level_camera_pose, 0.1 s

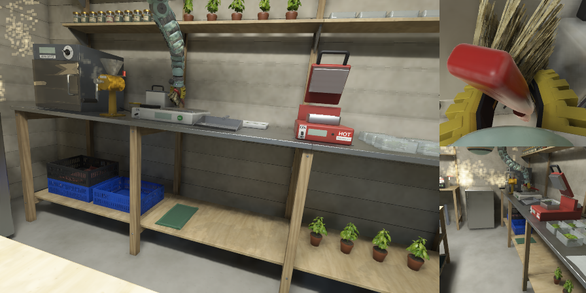R -268 -10 1421, -1 96 27, -99 -4 10, 36. Camera 1008, 2 20 98, 100 -8 0
R433497605499596527401496510036

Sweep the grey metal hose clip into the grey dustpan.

R434498605499596528401496510000
